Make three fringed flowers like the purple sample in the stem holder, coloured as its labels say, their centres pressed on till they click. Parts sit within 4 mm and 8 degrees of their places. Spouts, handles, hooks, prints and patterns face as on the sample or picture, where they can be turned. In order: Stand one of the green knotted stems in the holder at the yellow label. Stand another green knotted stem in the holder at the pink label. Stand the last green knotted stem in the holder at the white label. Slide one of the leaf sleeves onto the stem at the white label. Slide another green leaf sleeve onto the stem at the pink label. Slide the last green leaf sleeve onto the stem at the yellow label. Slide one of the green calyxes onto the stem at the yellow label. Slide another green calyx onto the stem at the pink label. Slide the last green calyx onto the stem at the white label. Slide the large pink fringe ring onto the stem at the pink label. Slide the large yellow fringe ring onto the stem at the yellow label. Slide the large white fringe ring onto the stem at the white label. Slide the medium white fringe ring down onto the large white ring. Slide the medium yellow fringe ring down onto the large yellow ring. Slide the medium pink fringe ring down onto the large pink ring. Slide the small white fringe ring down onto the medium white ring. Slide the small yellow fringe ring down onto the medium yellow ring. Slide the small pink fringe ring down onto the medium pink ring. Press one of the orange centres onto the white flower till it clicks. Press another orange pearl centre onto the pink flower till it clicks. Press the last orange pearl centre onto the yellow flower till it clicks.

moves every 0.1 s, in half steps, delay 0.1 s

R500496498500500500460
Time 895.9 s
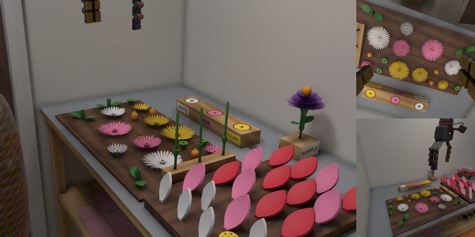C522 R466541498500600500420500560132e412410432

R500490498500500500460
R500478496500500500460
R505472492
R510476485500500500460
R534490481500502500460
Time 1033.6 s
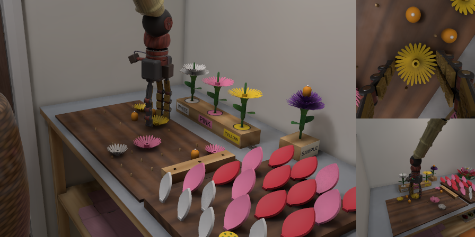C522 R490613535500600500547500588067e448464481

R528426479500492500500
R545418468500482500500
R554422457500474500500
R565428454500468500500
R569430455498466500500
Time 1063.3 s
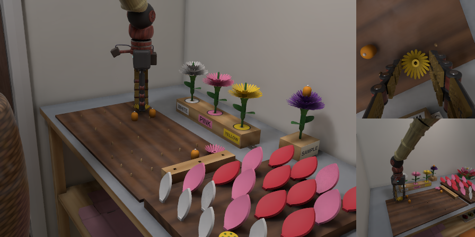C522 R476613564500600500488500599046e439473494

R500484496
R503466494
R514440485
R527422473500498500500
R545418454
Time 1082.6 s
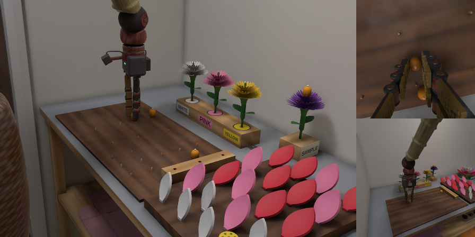C522 R473613544500600500466500594019e438462486

hold
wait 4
R502496496
hold
hold
hold
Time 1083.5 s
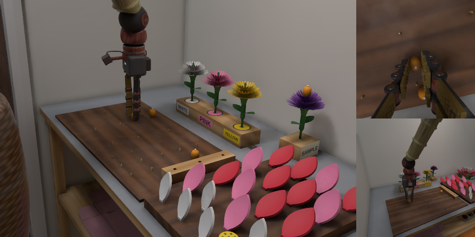C522 R473613544500600500466500594019e438462486

R500484498
R502466498
R516440506500498500500
R529424511500496502500
R546414523500494502500
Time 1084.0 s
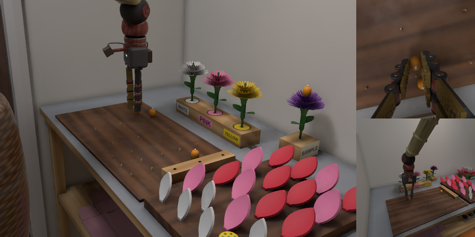C522 R475605545501600501465500594019e438459484

R557416530500494502500
R567420535500492500500
R571424537500492500500
R573426537500490498500
R573428537500492498500
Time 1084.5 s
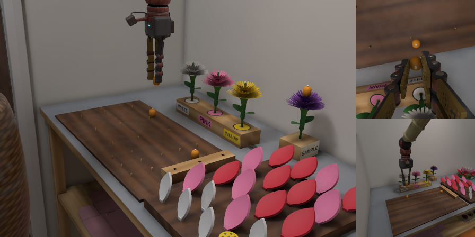C522 R491584554499600500459499591019e442455482

R571432535500492500500
R565438533500494500500
R548454523
R529468513500498498500
R512484503
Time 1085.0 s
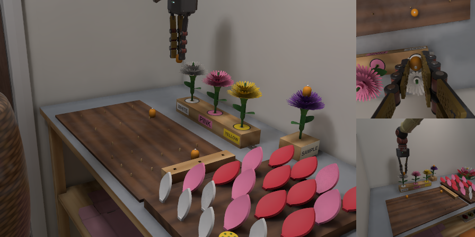C522 R506570562499600500455500589019e448460484

hold
hold
R500498496502500500490
hold
hold
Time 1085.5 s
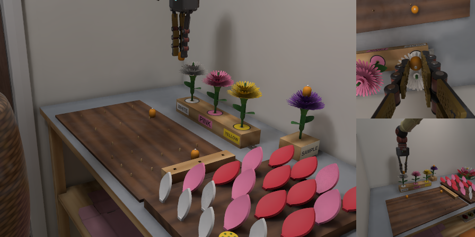C522 R508569563500600500454500589019e449460484

R512498505
R525500513
R537502516
R540502518
R533500513
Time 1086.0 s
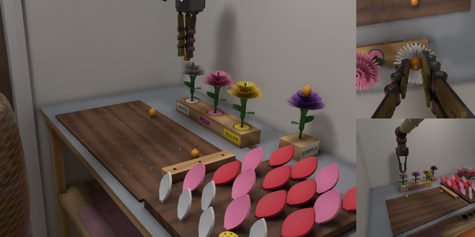C522 R513570566500600500454500589019e452465486

R521502506
R510504501
R502508498
R498510498
R498510498
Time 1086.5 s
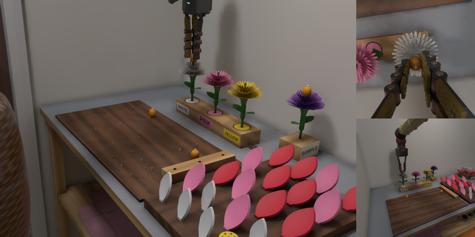C522 R517572568500600500454500589019e455472488

R498508496
R498510496
R499510494
R497512492
R495518491
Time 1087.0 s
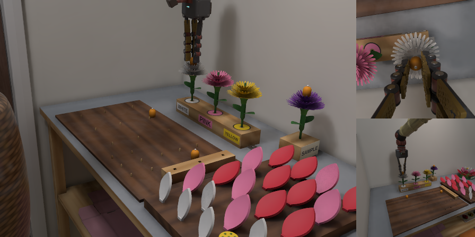C522 R517574568500600501454499589019e455473488

R495524491
R495524491
hold
R496518496
R498508498
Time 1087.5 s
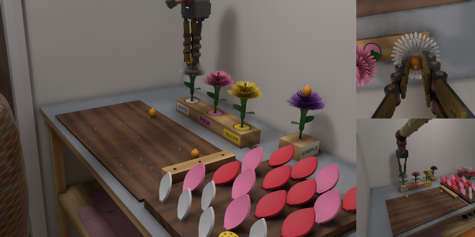C522 R517574568501600501454499589019e455473488

R500500498
R500494498
hold
hold
hold
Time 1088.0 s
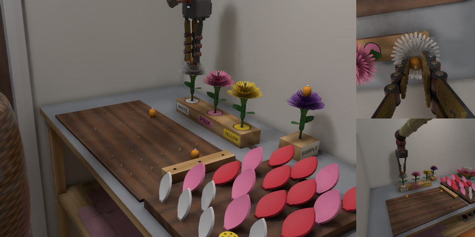C522 R517574568500600500454500589019e455473488

R498494496
hold
R500492496
R500488496
R498486496
R498486498
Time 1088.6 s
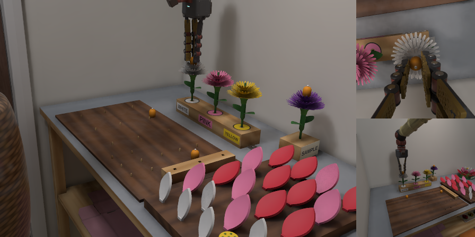C522 R517573568500600500454500589019e455472488

hold
hold
hold
hold
R498500496
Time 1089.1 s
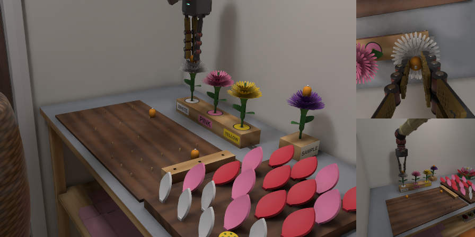C522 R517572568500600500454500589019e455472488

R499504494
R499506494
R498504496500500500517
R498500496
hold
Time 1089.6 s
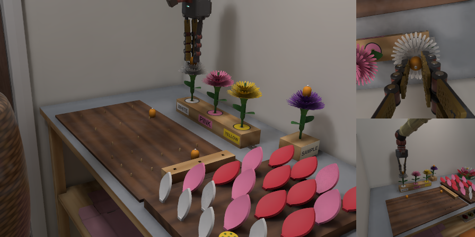C522 R517574568500600500454500589019e455472488

hold
hold
hold
hold
hold
R487494491
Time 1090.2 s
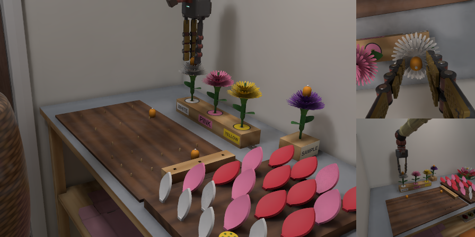C522 R517574568500600500454500589036e455472488

R470490481
R443490468
R424496458
R416526456
R422558460
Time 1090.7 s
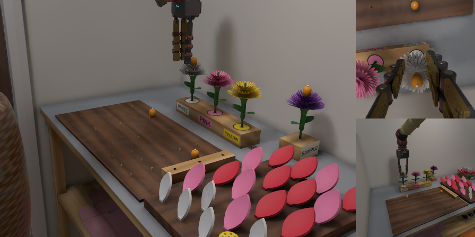C522 R507573563500600501454500589036e449461484

R435586465
R446594473
R454594473
R460586476
R468564481
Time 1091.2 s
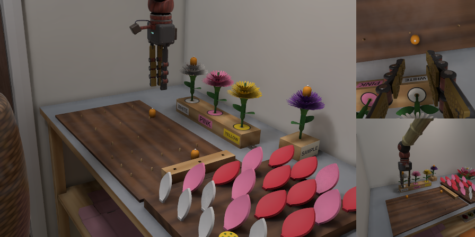C522 R491594555500600500454500589036e444461485

R477538488
R489514493
hold
hold
R502510496502502500500
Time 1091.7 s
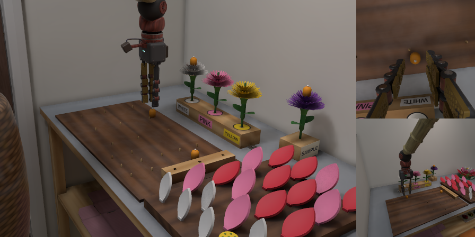C522 R485605552500600500454500589036e443464486

R504524496
R502534496
R502530498
R500520498
R500508498
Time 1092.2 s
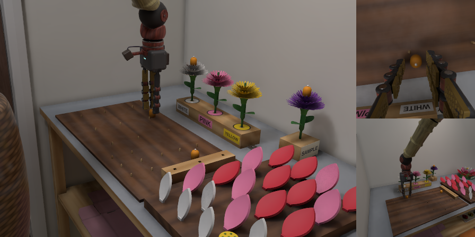C522 R486611552500600501455499589036e444469488

hold
hold
R500496498500500500476
hold
hold
hold
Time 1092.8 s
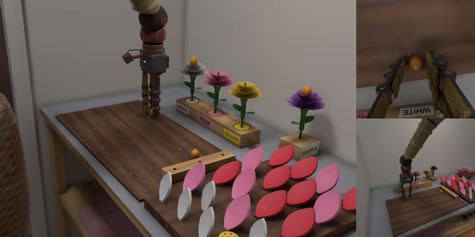C522 R486613552500600501455499589036e445470488

hold
hold
hold
hold
hold
